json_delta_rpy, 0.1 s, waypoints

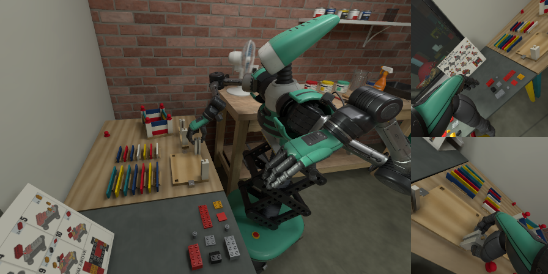R 447 -15 855, -2 -3 -100, 99 15 -2, 29, tips 15 24 124, 24 67 125, 6 67 125, -10 42 56, -22 42 51. L 233 483 1068, 0 1 -100, -100 -1 0, 96, tips 15 12 123, 21 -106 124, 4 -106 125, -13 -107 122, -28 -104 102. Base. Camera 468 820 1385, -7 -85 -52, -100 6 3

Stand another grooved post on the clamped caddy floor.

{"right": {"position": {"x": 0.1, "y": 0.1, "z": 20.8}, "rotation": {"roll": 0.5, "pitch": 0.0, "yaw": 0.0}, "grip": 0.43, "thumb": {"thumb_x": 0.0, "thumb_y": -6.2, "thumb_z": 0.0}, "index": {"index_x": 0.0, "index_y": 7.6, "index_z": 0.0}, "middle": {"middle_x": 0.0, "middle_y": 8.2, "middle_z": 0.1}, "ring": {"ring_x": 0.0, "ring_y": -0.5, "ring_z": 2.5}, "little": {"little_x": 0.0, "little_y": -1.0, "little_z": 1.0}}, "left": {"position": {"x": 0.9, "y": -0.5, "z": 0.6}, "rotation": {"roll": -0.5, "pitch": -0.1, "yaw": -0.4}}, "base": {"forward": 0.4, "left": -0.4, "turn_left": 0.0}}
